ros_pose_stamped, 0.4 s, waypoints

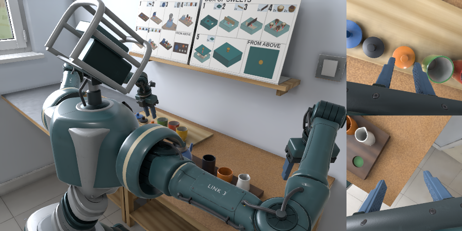R 363 -469 187, 19 18 -97, 70 -71 1, 72. L 520 321 78, 28 1 -96, 9 -100 1, 36. Base. Camera -332 -639 631, 67 63 -40, 69 -72 1
right_pose: {position: {x: 0.3628, y: -0.4686, z: 0.1873}, orientation: {x: -0.917, y: -0.376, z: -0.123, w: 0.047}}
right_gripper: {position: 0.0723}
left_pose: {position: {x: 0.5196, y: 0.3214, z: 0.0785}, orientation: {x: -0.989, y: -0.046, z: -0.141, w: 0.000}}
left_gripper: {position: 0.0356}
base: {forward: 0.0000, left: 0.0000, turn_left: 0.000}

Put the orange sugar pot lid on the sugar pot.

right_pose: {position: {x: 0.3627, y: -0.4687, z: 0.1873}, orientation: {x: -0.917, y: -0.376, z: -0.123, w: 0.048}}
left_pose: {position: {x: 0.5286, y: 0.3213, z: 0.0451}, orientation: {x: -0.989, y: -0.050, z: -0.140, w: 0.001}}
left_gripper: {position: 0.0326}
base: {forward: 0.0000, left: 0.0001, turn_left: 0.000}
